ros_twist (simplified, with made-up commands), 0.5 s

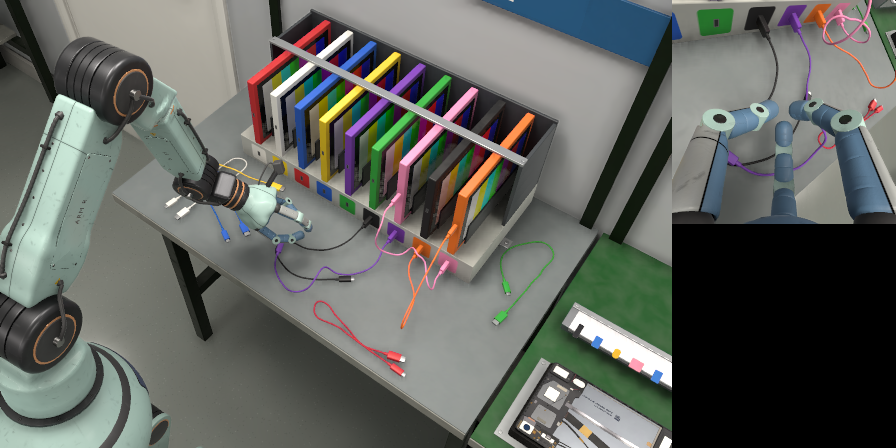R 491 -94 100, 47 -60 -64, -75 -66 6, 13, tips 0 -15 147, 12 7 146, -13 7 146. Base. Camera -137 -678 1205, 48 38 -79, 61 -79 -1

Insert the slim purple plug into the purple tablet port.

twist: {linear: {x: -0.019, y: 0.021, z: -0.004}, angular: {x: 0.63, y: 0.20, z: -0.13}}
gripper: {position: 0.013}
thumb: {thumb_x: 0.000, thumb_y: 0.000, thumb_z: 0.000}
index: {index_x: 0.000, index_y: 0.000, index_z: 0.000}
middle: {middle_x: 0.000, middle_y: 0.000, middle_z: 0.000}
cmd_vel: {linear: {x: 0.000, y: 0.000}, angular: {z: 0.000}}
